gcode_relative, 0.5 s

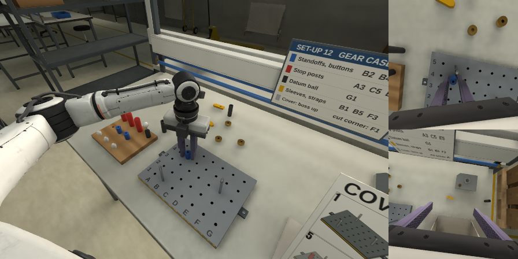R 438 -334 309, 28 -9 -95, -31 -95 0, 128. L 494 191 40, 0 0 -100, 4 -100 0, 27. Base. Camera 148 31 500, 69 27 -67, 37 -93 0

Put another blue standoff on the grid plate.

T2 G91 G1 X2.7 Y44.4 Z64.0 A0.0 B0.0 C0.0 S36.8
